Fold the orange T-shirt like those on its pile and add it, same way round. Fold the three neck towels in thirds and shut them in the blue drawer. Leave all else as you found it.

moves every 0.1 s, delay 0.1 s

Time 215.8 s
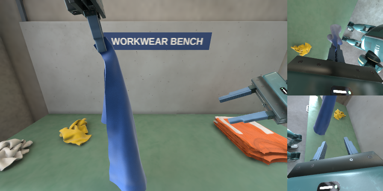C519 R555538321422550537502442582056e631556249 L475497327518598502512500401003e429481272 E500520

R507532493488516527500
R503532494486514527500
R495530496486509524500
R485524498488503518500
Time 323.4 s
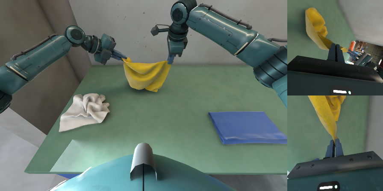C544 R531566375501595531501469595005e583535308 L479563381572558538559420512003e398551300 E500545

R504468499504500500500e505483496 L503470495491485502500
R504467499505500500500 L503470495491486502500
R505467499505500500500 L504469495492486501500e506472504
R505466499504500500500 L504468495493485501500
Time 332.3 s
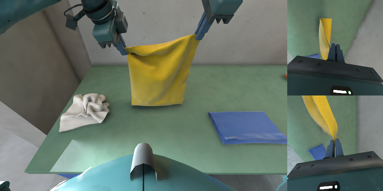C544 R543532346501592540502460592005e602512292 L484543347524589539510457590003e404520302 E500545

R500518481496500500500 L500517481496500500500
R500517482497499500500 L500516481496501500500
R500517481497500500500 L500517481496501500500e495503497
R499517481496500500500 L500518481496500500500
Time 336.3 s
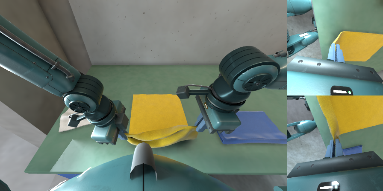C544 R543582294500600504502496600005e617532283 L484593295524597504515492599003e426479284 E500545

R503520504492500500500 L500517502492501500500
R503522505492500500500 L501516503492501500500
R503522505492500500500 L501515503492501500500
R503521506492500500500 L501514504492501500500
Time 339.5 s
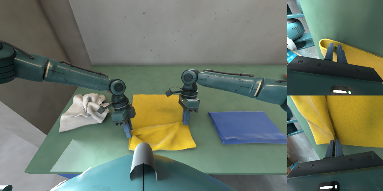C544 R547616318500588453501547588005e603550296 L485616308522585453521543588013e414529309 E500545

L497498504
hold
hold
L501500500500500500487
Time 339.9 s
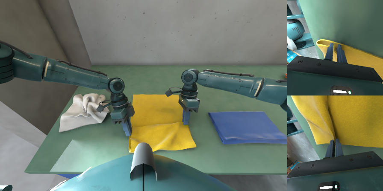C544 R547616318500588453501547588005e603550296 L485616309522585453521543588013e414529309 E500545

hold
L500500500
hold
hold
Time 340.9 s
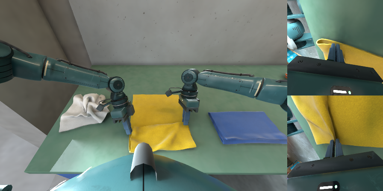C544 R547616318500588453501547588005e603550296 L485614310522586453520543588002e414528309 E500545

L501494511499498501500e499504500
L501497512499498501500e500508501
L500501513500498501500e500509501
L500503511500498501500e503506502
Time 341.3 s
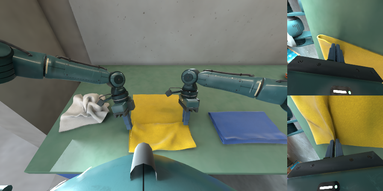C544 R547616318500588453501547588005e603550296 L485612314522585453517544588002e414530309 E500545

L500503509499498501500
L500503506
L501503504
hold
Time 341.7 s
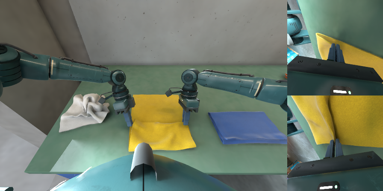C544 R547616318500588453501547588005e603550296 L485613318522585453514545588002e415532310 E500545

L500500501
hold
hold
R500500498502500500500 L499503504502499502500
R500500497504500500504 L499505508505498503510
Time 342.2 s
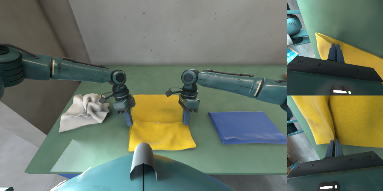C544 R547616318500589454501546589005e603550296 L485614319522586454514544589002e416532310 E500545

R500500498507500500500 L500504509507499504507
R500499499509500500513 L500502508509499505515
R500499500509500500500 L501501506510499506500
R500499501509500500513 L501500504509500506515
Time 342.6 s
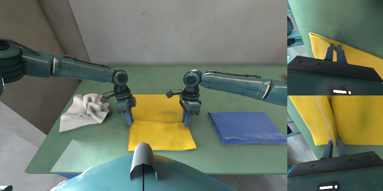C544 R547616317500593464501536593021e606549294 L485615322517592464510535593016e417530310 E500545

R500500503510500500500 L502500504510502505500
R500500505510500500505 L503500505511503504504
R500500507510500500500 L505500506510504504500
R500500510509500500500 L505501508509506503500
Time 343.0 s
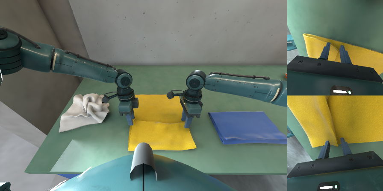C544 R547616319500598479501521598035e610548291 L487615325509597479511520597031e423523311 E500545

R500500514507500500500 L504501511508509503500e515493502
R500500517505500500500 L502500514506510503500e514495502
R499500519504500500500 L503500517505511502500
R499501521504500500500 L503500518504510502504
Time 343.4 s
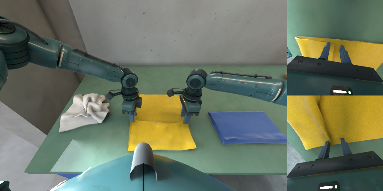C544 R547616325500599487502513599035e609548291 L488615329503599488523511597031e427521311 E500545

R499501522504500500500 L503500517504509502500
R499500521504500500500 L502500516504508502500
R499500513 L501500510502505501500
hold
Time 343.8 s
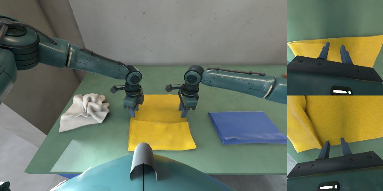C544 R547616335500600493502507600035e606548294 L489615337499600493535507593035e431522312 E500545

L500500500
hold
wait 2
R500500504 L500499504501508500500
R500499508501500500500 L501498508501518499500
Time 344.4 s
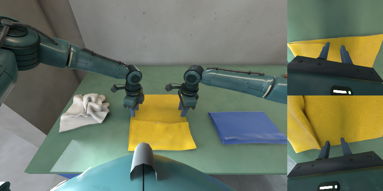C544 R547616335500600493502507600035e606548294 L489615337499600493537507593035e431522312 E500545

R499498512 L501498512501527499500
R499498515502500500500 L501498515501535499500e503505501
R499498517502500500500e493496506 L502498515501538499500e504505501
R499498517502500500500 L502497515502539498500e501505501
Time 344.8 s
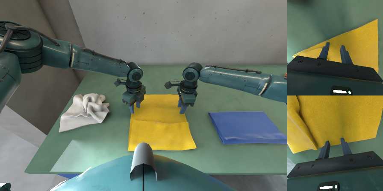C544 R547615340500600495502505600035e603547296 L490614342498600495573504568035e432525313 E500545

R499498517502500500500 L501498516502539498500
R499499516502500500500 L500498516502539499500
R499500516502500500500 L501499515501539499500
R500500515503500500500 L501499515502539499500e501508501
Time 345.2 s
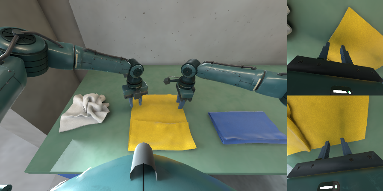C544 R546615347500600497501503600035e601547298 L490613348499600498597501523035e432528313 E500545

R500500515 L501500515501540499500e504506501
R499499515 L501500515501539499500e504506501
R499499515 L501501515500539499500
R499500514 L501501515500539500500
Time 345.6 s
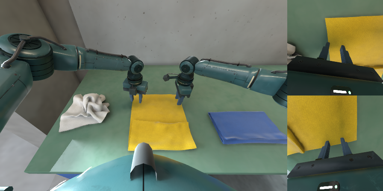C544 R546614354500600500501500600035e597547301 L491613355500600500591500458035e434532314 E500545

R499501513 L501501515501539500500
R499501514 L501502514501540500500e508507501
R499500514 L500502514500539500500e510506501
R499500513 L500502513500538501500
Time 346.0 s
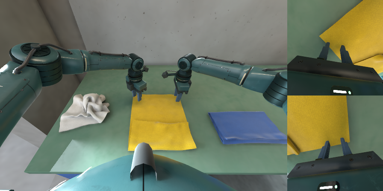C544 R546615360500600500501500600035e592548303 L491613362501600500552500415035e438536314 E500545

R499500511 L501502511500533500500
R499501509 L500502510500527500500
R500501507 L500502508501521500500
R500501505 L500501505501515500500
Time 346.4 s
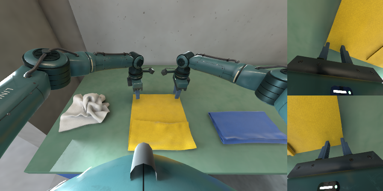C544 R545614365500600500501500600035e589548305 L491614366500600500513500401035e440539314 E500545

R500500502 L500501502500508500500
hold
hold
hold
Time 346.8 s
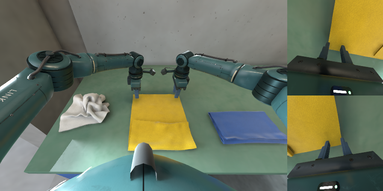C544 R545615366500600500501500600035e588548305 L491614367500600500498500400035e441540314 E500545

R499499496
R499497490
R498495484
R497494479e515492493
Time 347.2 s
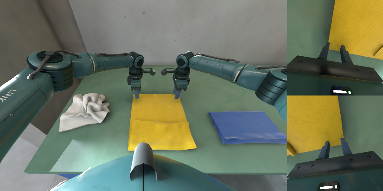C544 R545613362500600500501500600035e591547304 L491614367500600500498500400035e441540314 E500545

R497494473
R497494467
R496495464
R496496465500501500507
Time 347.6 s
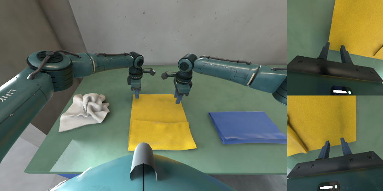C544 R543611348500600500501500600035e599545299 L491614367500600500498500400035e441540314 E500545

R496498465
R496500464
R496501465
R496502465
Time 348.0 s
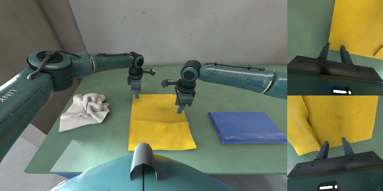C544 R542610335500600501502499600042e604545296 L491614367500600500498500400035e441540314 E500545

R496503464e509500492
R496505466e506500494
R497511477
R500518487
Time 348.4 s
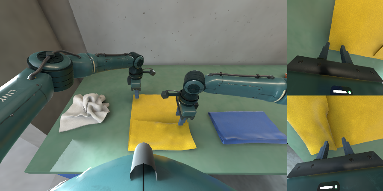C544 R540613319500600501502499600042e609546292 L491615367500600500499500400035e441540315 E500545

R501517495
R500513498
hold
R500502500
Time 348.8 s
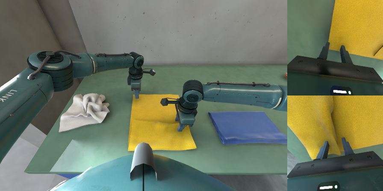C544 R540619318500600500502500600042e609549291 L491615367500600500498500400035e441540314 E500545

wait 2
R500500499500500500490
R500500497500500500480
R500501496
R500501495500500499483
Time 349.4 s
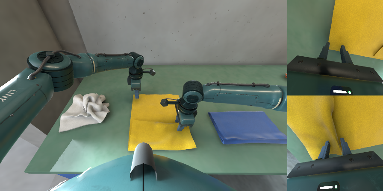C544 R540619317500600500502500600025e609549291 L491614367500600500498500400035e441540314 E500545

R500500495
R500500496
hold
hold
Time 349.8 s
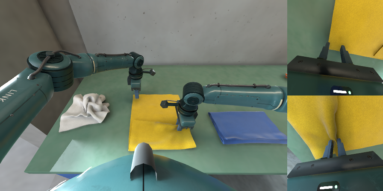C544 R540619315500600500502500600015e609549291 L491614367500600500499500400035e441540314 E500545

R500501499500500500492
R500501499500500500492
hold
hold
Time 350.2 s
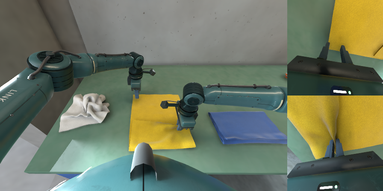C544 R540619315500600500502500600007e609549291 L491614367500600500499500400035e441540314 E500545

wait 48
R500498500499499500500
R500495501498499500500
R500492501497500501500
R499490501496500501500
R500487502495500500500
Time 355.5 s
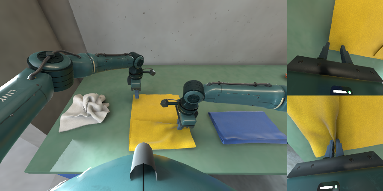C544 R540616315500600497502503600007e609548291 L491614367500600500498500400035e441540314 E500545

R500484502495500500500
R500485502495500500500
R500488502495500500500
R500491501496499500500
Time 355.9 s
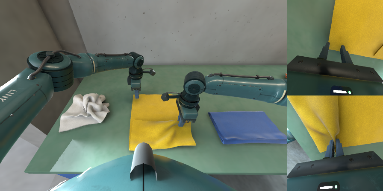C544 R540610316500599489502511599007e608546292 L491614367500600500499500400035e441540314 E500545

R500494500
R500497500499500500500
hold
hold
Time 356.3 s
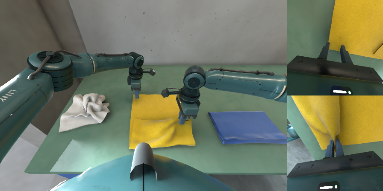C544 R540608316500599486501514599007e608545292 L491614367500600500499500400035e441540314 E500545

hold
R500501500
R500502500501500500507
R500502499
R500501499502500500518
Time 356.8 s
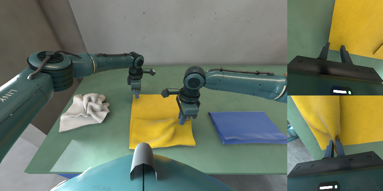C544 R540608316500599487501513599014e608545292 L491614367500600500499500400035e441540314 E500545

R500501500503501500500
R500500501503501500516
R500499503504500500500
R500498506505500500500e502496499
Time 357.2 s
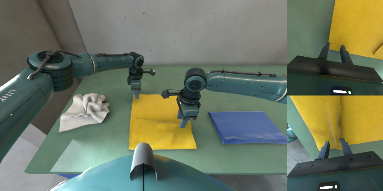C544 R540608316500600492502508600039e609545292 L491615367500600500499500400035e441540314 E500545

R502498513505500500500e499495501
R503498520504500500500e498497502
R503498523e497498503
R503499522501500500500
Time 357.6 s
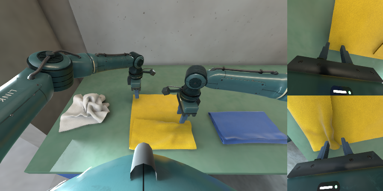C544 R541607324500600498502502600039e608544292 L491615367500600500499500400035e441540314 E500545

R502499520502500500500
R502500516502500500496
R502499512
R501499508
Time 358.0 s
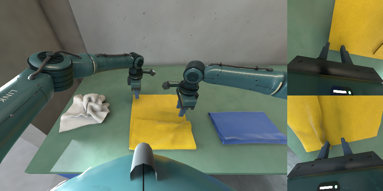C544 R542607331500600500502500600035e607544293 L491615367500600500499500400035e441540314 E500545

R501500504
hold
hold
R500500500
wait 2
R501500498
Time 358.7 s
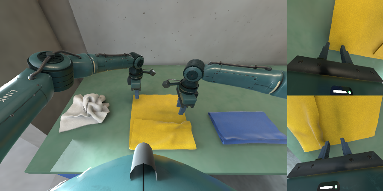C544 R542607332500600500502500600035e606544294 L491615367500600500498500400035e441540314 E500545

R501500495500500500494
R503501491
R504501489500500500496
R504502489
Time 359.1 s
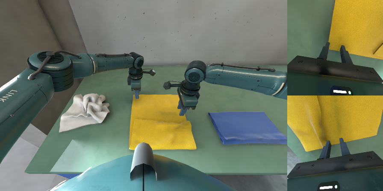C544 R543607329500600500502500600025e609544292 L491615367500600500498500400035e441540314 E500545

R503502489500500500494
R504502488
R504503488500500500493
R503504489
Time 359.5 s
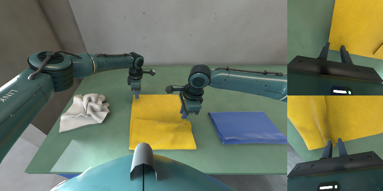C544 R545608324500600500502500600012e611544289 L491615367500600500498500400035e441540314 E500545

R502505490
R502507492
R501510493
R500511494
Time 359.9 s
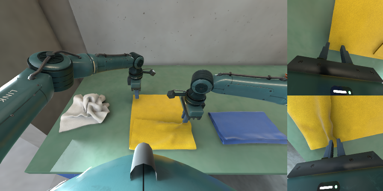C544 R545612320500600500502500600012e613546287 L491615367500600500499500400035e441540314 E500545

R500511495
R501510494
R500509492
R500507490e501498499
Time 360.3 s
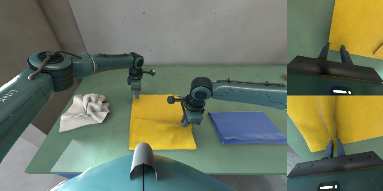C544 R546615317499600500502500600012e613548287 L491615367500600500499500400035e441540314 E500545

R500505489e502499498
R501503491
R500502493
hold
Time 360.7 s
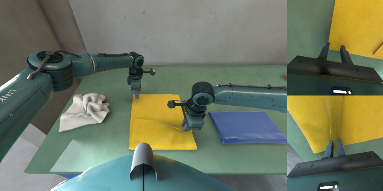C544 R545617313499600500502500600012e614547285 L491614367500600500498500400035e441540314 E500545

hold
hold
R500495501500499499500
R500489502500499499505
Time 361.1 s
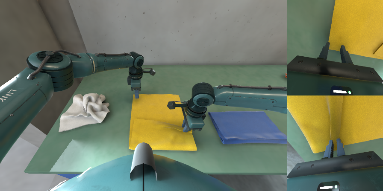C544 R545616313500600500501500600012e614547286 L491614367500600500499500400035e441540314 E500545

R500485507
R500484513500500500509
R499487520
R499492524500500500505
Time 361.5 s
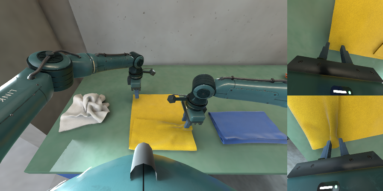C544 R545610318500600500501500600024e613545287 L491614367500600500499500400035e441540315 E500545

R499495525
R499497525
R498498523
R499498519500500500505
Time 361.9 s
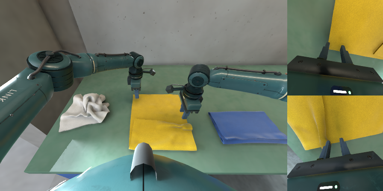C544 R545609329500600500501500600030e609544291 L491614367500600500499500400035e441540314 E500545

R499499514
R500500509
R500500504
hold
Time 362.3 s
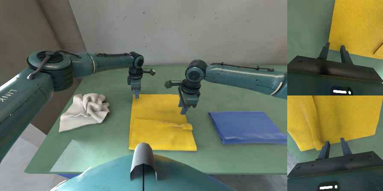C544 R545608333500600500501500600035e608544293 L491614367500600500498500400035e441540314 E500545

hold
R500500497
R501500492e504495497
R503501487e507496494
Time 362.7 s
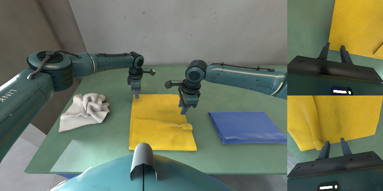C544 R545608332501600500501500600035e608543292 L491614367500600500498500400035e441540314 E500545

R504500483500500500509
R504501478
R505502474500501500513
R505505475
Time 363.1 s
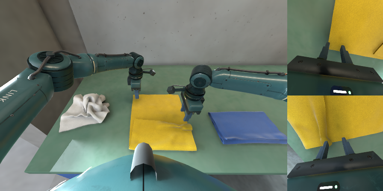C544 R547609322500600500501500600050e613544288 L491615367500600500498500400035e441540314 E500545

R504509478
R503514486500500500500
R501516494
R501515498 L500500501
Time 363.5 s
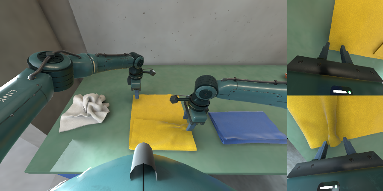C544 R548613316500600500502500600050e615545285 L491615367500600500498500400035e441540315 E500545

R500511499
hold
R500502500
hold
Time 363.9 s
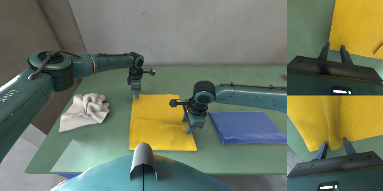C544 R548617315500600500502500600050e615548285 L491615367500600500499500400035e441540314 E500545

hold
R500500500500500500487
hold
hold
hold
